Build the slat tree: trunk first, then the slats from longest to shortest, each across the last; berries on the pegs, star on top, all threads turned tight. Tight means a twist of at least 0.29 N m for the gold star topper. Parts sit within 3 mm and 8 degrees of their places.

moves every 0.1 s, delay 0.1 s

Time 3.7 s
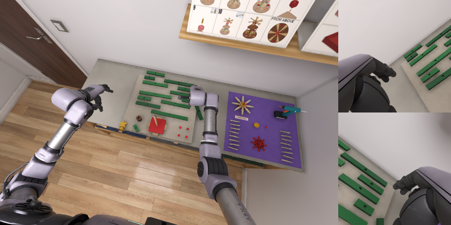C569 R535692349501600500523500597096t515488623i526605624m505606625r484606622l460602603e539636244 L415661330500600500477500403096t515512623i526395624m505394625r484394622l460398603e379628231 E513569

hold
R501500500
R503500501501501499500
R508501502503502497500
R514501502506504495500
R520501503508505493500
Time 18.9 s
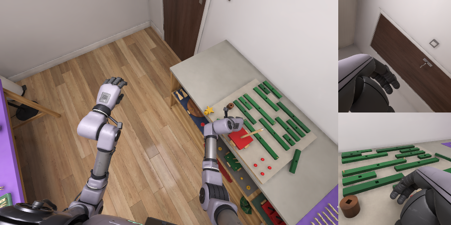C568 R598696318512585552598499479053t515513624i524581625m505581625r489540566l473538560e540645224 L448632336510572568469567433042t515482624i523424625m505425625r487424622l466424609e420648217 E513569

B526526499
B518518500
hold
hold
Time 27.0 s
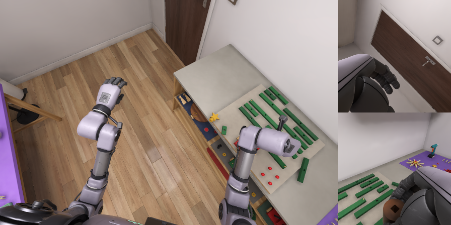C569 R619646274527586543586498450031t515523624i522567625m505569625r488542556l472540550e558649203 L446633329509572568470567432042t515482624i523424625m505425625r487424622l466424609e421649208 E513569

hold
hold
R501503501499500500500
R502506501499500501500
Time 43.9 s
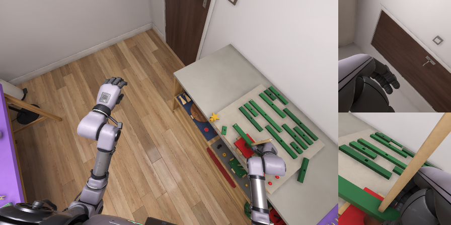C569 R623696269492599514583499556021t515526624i522561625m505561626r488543556l472540551e577643172 L446633329509572568470568433042t515482624i523424625m505425625r487424622l466424609e421649208 E513569

hold
R500501500t501516496i499493498m500491497
Rt500506499i500497499m500497499
Rt500499500i500501500m500501500
hold
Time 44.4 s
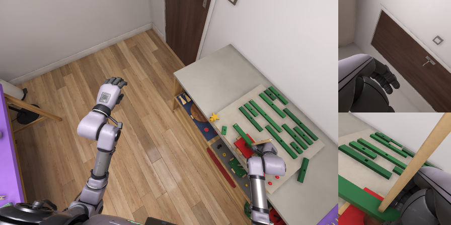C569 R623696269492599514583499556022t515525624i522562625m505561626r488543556l472540551e577643172 L446633329509572568470568433042t515482624i523424625m505425625r487424622l466424609e421649208 E513569

Ri500501500m500501500
Rt500499500i500501500m500501500
Rt500497500i500503500m500503500
Rt500494500i501507500m500508499r500499503l500499502
Rt500496500i501507500m500509499r500498506l501498505
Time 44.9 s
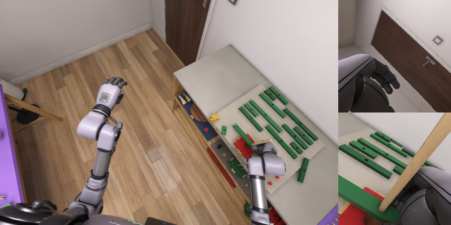C569 R623696269492599514583499556028t515522624i522565625m505565626r488543556l472540551e577643172 L446633329509572568470567433042t515482624i523424625m505425625r487424622l466424609e421649208 E513569

Rt501500500m500506499r500497507l501498506
R500499500t500502500m500502500r500498506l500499505
R501496499t500502500r500499504l500500504
R502491496
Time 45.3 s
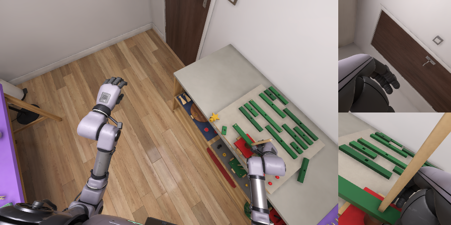C569 R623696269492599514583499556037t515520624i523571625m505572625r489540564l473538557e577643172 L446633329509572568470568433042t515482624i523424625m505425625r487424622l466424609e421649208 E513569

R506483492t500501500r500500501
R508476489i500501500
R507467490r500500501
R504461494
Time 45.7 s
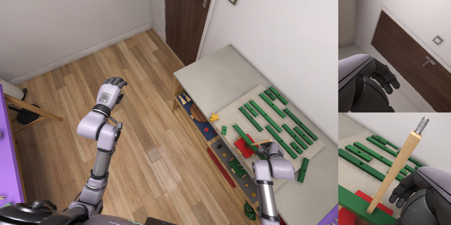C569 R625688266492599514583499556036t515521624i523572625m505572625r489540565l473538559e583639167 L446633329509572568470568433042t515482624i523424625m505425625r487424622l466424609e421649208 E513569

R502465498
R501475500
R499487500
hold
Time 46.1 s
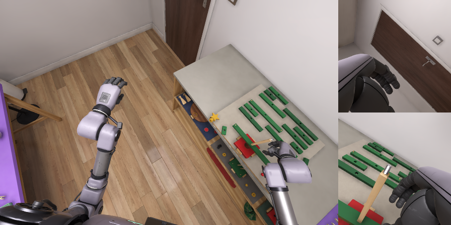C569 R626675265492599514583499556036t515521624i523572625m505572625r489540566l473538559e594630163 L446633329509572568470568433042t515482624i523424625m505425625r487424622l466424609e421649208 E513569

hold
hold
B500499500
B498496503
R501500500 B495489508
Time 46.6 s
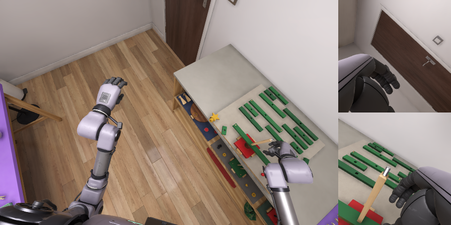C569 R626674265492599514583499556036t515521624i523572625m505572625r489540566l473538559e595630162 L446633329509572568470567433042t515482624i523424625m505425625r487424622l466424609e421649208 E513569

B491479515
B487470521
B484463526
B482456531
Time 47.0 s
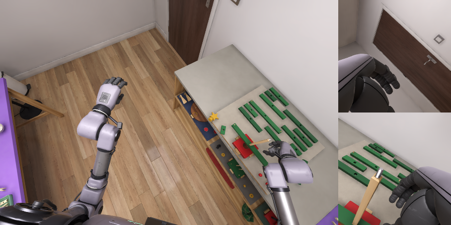C569 R625677265492599513582499557036t515521624i523572625m505572625r489540566l473538559e595632162 L445635326508572569471568432042t515482624i523424625m505425625r487424622l466424609e421652205 E513569

B480449536
B478444539
B476440542
B475436545
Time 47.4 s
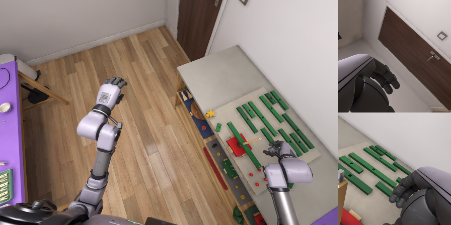C570 R626675267492599513582499558036t515521624i523572625m505572625r489540566l473538559e597631165 L445634327508572569472567432042t515482624i523424625m505425625r487424622l466424609e422650206 E513569

B475435546
B474433548
B474434547
B475436545
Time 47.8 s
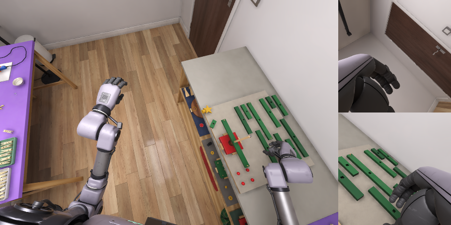C568 R630676270492599513581499558036t515521624i523572625m505572625r489540566l473538559e602631167 L449634329507572569472568432042t515482624i523424625m505425625r487424622l466424609e427651208 E513569

B476438544
B477441542
B479446538
B481452533
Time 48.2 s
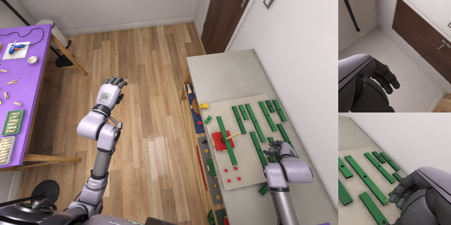C568 R629675270492599513582499557036t515521624i523572625m505572625r489540566l473538559e599630168 L448633331508572569471568432042t515482624i523424625m505425625r487424622l466424609e425649211 E513569

B484460528
B486466524
B489475518
B493484512
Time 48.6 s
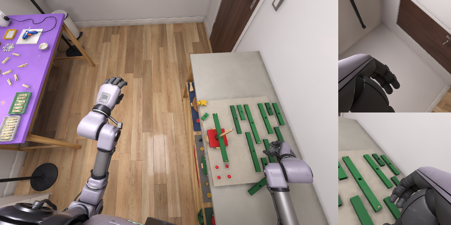C568 R629675271492599513581499558036t515521624i523572625m505572625r489540566l473538559e600630168 L448634330507572569472568432042t515482624i523424625m505425625r487424622l466424609e425650209 E513569

B496492506
hold
hold
hold
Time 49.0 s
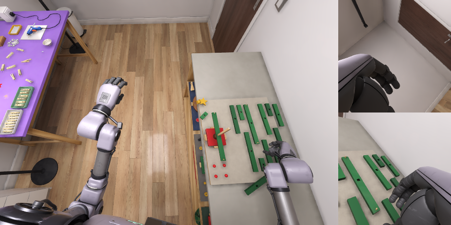C569 R627677269492599513582499557036t515521624i523572625m505572625r489540566l473538559e597632166 L447635330508572569471568432042t515482624i523424625m505425625r487424622l466424609e423652210 E513569

hold
hold
R503507510500504500500
R506514522500509500500
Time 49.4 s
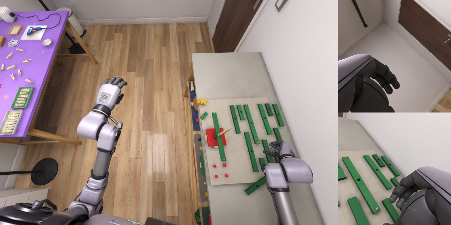C569 R627677269492599513582499557036t515521624i523572625m505572625r489540566l473538559e597632166 L447635330508572569471567432042t515482624i523424625m505425625r487424622l466424609e423652210 E513569

R508522536500513500500
R510527542499516500500
R510530547499518500500
R510530548499518499500
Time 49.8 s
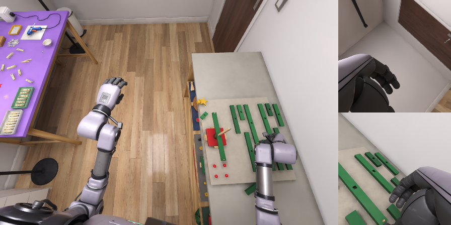C569 R631687284494599514592500539036t515522624i523572625m505572625r489540566l473538559e583646187 L447635330508572569471568432042t515482624i523424625m505425625r487424622l466424609e424652210 E513569

R511530547499518499500
R511529545499518499500
R509524539500515499500
R506517528500511499500
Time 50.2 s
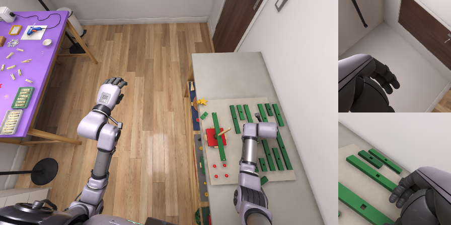C569 R636700303497599514599501515036t515522624i523572625m505572625r489540566l473538559e574646218 L447635330508572569471568432042t515482624i523424625m505425625r487424622l466424609e424652209 E513569

R503509514
R501503505
R501501500500501500500
hold
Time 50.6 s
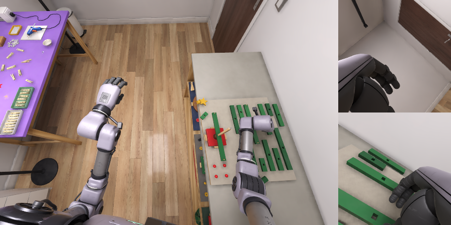C569 R637703309499599514600500507036t515522624i523572625m505572625r489540566l473538559e573642230 L447635330508572569471568432042t515482624i523424625m505425625r487424622l466424609e423652209 E513569

hold
R500504499
R499510499
R499516500
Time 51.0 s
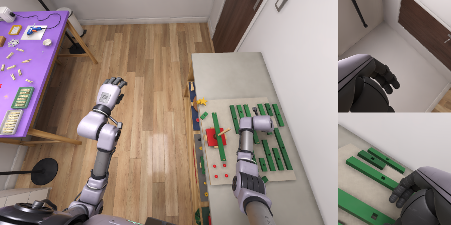C569 R637704309499599514600500507036t515522624i523572625m505572625r489540566l473538559e573642230 L447635330508572569471568432042t515482624i523424625m505425625r487424622l466424609e423652210 E513569

R499519501
R500519501
R500516500
R500510500
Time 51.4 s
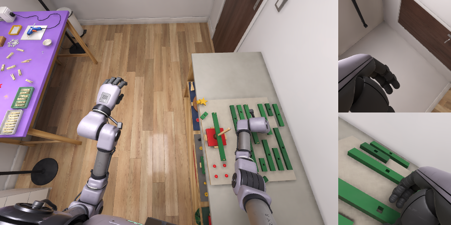C569 R637712309499599514600500507036t515522624i523572625m505572625r489540566l473538559e572640233 L447635330508572569471568432042t515482624i523424625m505425625r487424622l466424609e423652210 E513569

R500505500
hold
R499502500
Rt500501500m500500501
Rt500504500i500496500m500497501
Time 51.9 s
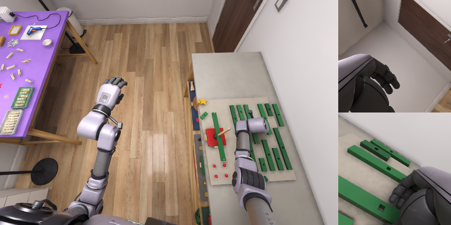C569 R637713309499599514600500507035t515522624i523572625m505571624r489540566l473538559e572640234 L447636330508572569471568432042t515482624i523424625m505425625r487424622l466424609e423652210 E513569

Rt500504500m500497501
Rt500504500i500496500m500496500
Rt500504500i500496500m500496500
Rt500504500m500496500
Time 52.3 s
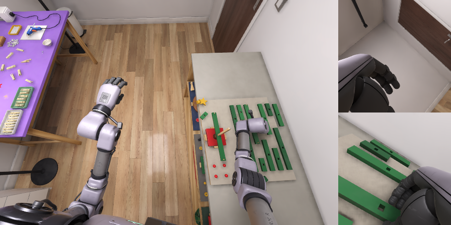C569 R637713309499599514600500507028t515526624i522568625m505569625r489540566l473538559e572640234 L447636330508572569471568432042t515482624i523424625m505425625r487424622l466424609e423652210 E513569

Rt500504500i500496500m500496500
Rt500499500i500501500m500495500
hold
Rm500495500
Rm500495500
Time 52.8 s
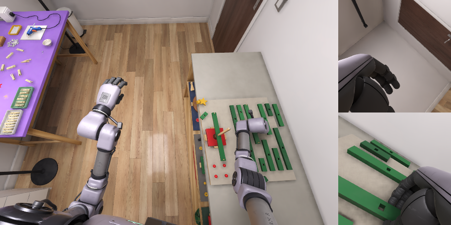C569 R637713309499599514600500507026t515526624i522567625m505567625r489540566l473538559e572640234 L447636330508572569471568432042t515482624i523424625m505425625r487424622l466424609e423652209 E513569

Rm500494500
Ri500501500
Rm500493499
Rt500506499i500498500m500496498
Rt502518495i499492498m500491496r500500498l500500498
Rt503528490i499487496m500486493r500500497
Rt503529489i499487496m500483493r500500497l500500497
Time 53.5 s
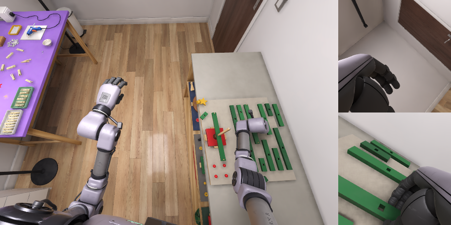C569 R637713309499599514600500507022t515528624i522566625m505565626r489540566l473538559e572640234 L447636330508572569471568432042t515482624i523424625m505425625r487424622l466424609e423652209 E513569

Ri499487496m500483493r500500497
R498499499r500500497l500500498
R498495499m500483493r500500497l500500498
R499486499t502524491i499489497m500485494r500500497l500500498
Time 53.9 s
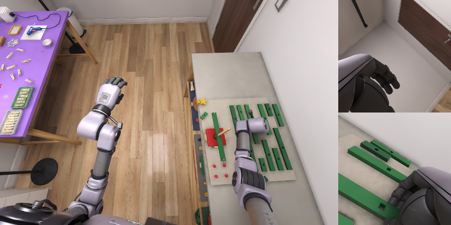C569 R637713309499599514600500507020t515530624i522565625m505565625r489540562l473538556e572640234 L447635330508572569471568432042t515482624i523424625m505425625r487424622l466424609e423652210 E513569

R500478500t502519494i499492498m500488496r500501497l500501498
R500480500l500501498
R500486500t502522492i499490497m500486494r500501498l500501498
R500493500t502525491i499488496m500484493r500501498l500501498
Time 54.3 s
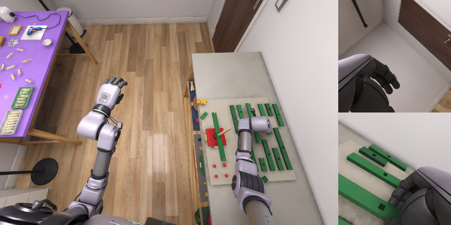C569 R636706309499599514600500507021t515529624i522565625m505565626r488541558l473539553e572642231 L447635330508572569471567432042t515482624i523424625m505425625r487424622l466424609e423652210 E513569

Rt503528489i499487495m500483492r500501499
R500500500r500502499l500501499
Ri499487496
R500499500500499500500
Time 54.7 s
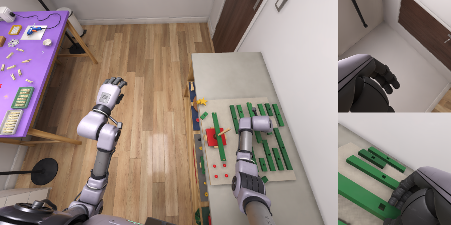C569 R637704309499599514600500507020t515529624i522565624m505564625r488542556l472540551e572642230 L447635330508572569471567432042t515482624i523424625m505425625r487424622l466424609e423652210 E513569

R495493499500495500500
R489485498500491500500
R483476496500486500500
R480471496500483500500
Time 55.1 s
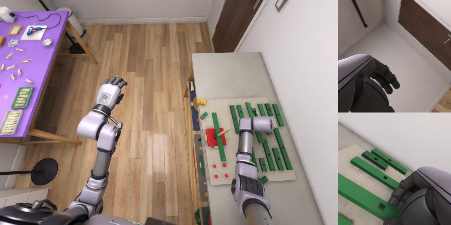C569 R634701308498599514599500514020t515529624i522565625m505564625r488543556l472540551e572644227 L447635330508572569471567432042t515482624i523424625m505425625r487424622l466424609e423652210 E513569

R479468495500481500500
R478467495501480500500
R478468495501481500500
R477468496500480500500
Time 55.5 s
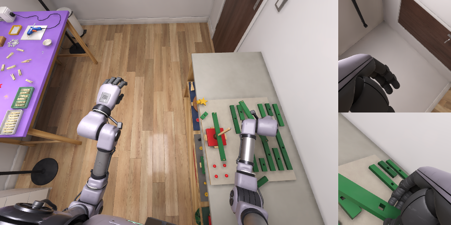C569 R625688306495599513592499539020t515529624i522565625m505564625r488543556l472540551e570648216 L447635330508572569471567432042t515482624i523424625m505425625r487424622l466424609e423652210 E513569

R478468496500481500500
R478467496500481500500
R478468496500481501500
R477467496500480501500
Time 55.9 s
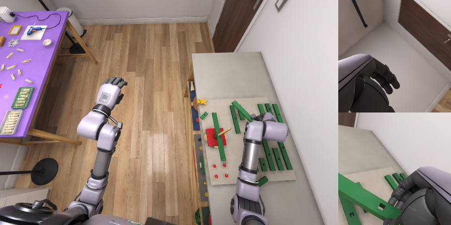C569 R616675304492599512578498563020t515529624i522565625m505564625r488543556l472540551e571649210 L447635330508572569471567432042t515482624i523424625m505425625r487424622l466424609e423652210 E513569

R478468496500480500500
R478467496500480500500
R478468496500481501500
R478467496500481501500
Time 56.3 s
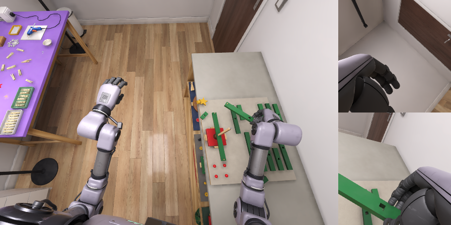C569 R606661302490599509556498583020t515529624i522565625m505564625r488543556l472540551e574649208 L447635330508572569471567432042t515482624i523424625m505425625r487424622l466424609e423652210 E513569

R478467496500480500500
R477469496500480500500
R476479493500481501500
R474490490500481501500
